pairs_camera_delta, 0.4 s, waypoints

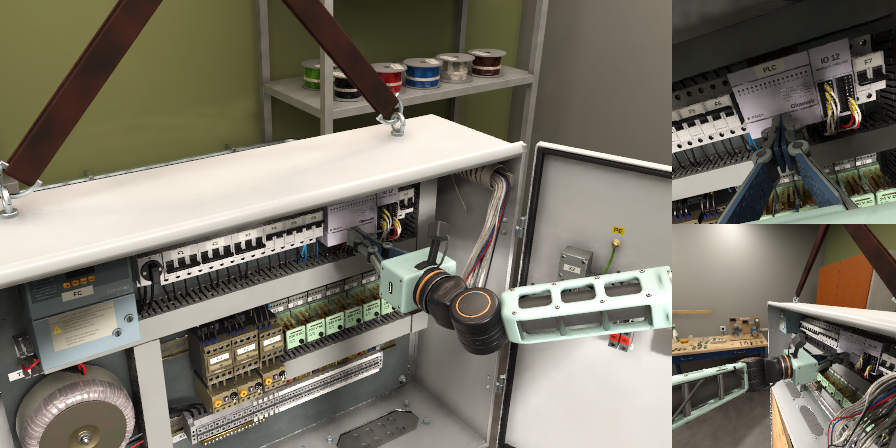R 36 24 1114, -54 -37 76, 84 -21 49, 0. Camera 1899, 0 -90 -43

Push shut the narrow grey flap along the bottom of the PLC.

position x=+30 y=+18 z=-51 rotation rx=-0.1 ry=+0.4 rz=+0.2 grip=+52
